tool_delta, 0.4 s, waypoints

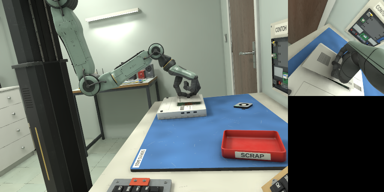R 182 221 957, 0 100 0, 97 0 -23, 2, tips 22 39 128, 26 67 131, 8 54 76, -14 51 67. Base. Camera 273, -3 19 98, 99 14 0

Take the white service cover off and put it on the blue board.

R491507494500500500498t502516493i502485491m500500500r500500500 B500500500
